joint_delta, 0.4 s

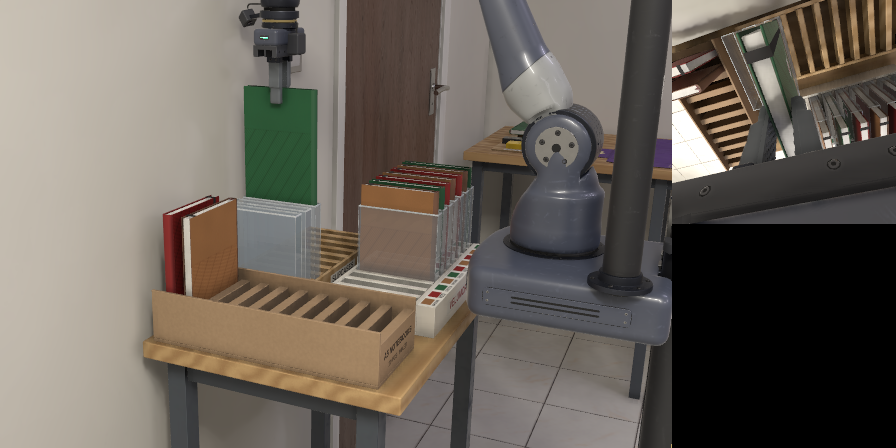R joints 0 34 61 0 85 0, 571 0 369, 0 0 -100, 0 -100 0, 17. Torso joints 541. Base. Camera -142 1338 564, 39 -88 -28, -91 -41 2

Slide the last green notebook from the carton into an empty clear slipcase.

R500525573500402500495 B500500500
